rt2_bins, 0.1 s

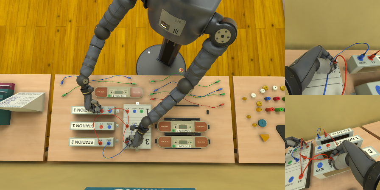R 660 -165 126, 0 71 -70, 100 -1 -1, 0, tips 15 36 124, 16 58 125, 7 45 62, -10 43 56, -22 42 50. L 749 93 78, 45 -54 -71, -77 -64 -1, 0, tips 17 -37 124, 16 -58 126, 7 -45 62, -10 -43 56, -22 -42 51. Base. Camera 588 113 1261, -13 -8 -99, -51 86 0

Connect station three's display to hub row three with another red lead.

0 128 128 128 128 128 128 255 128 128 128 128 128 128 128 128 128 128 128 128 128 128 128 128 129 126 134 121 130 255 128 128 128 128 128 128 128 128 128 128 128 128 128 128 128 128 128 128
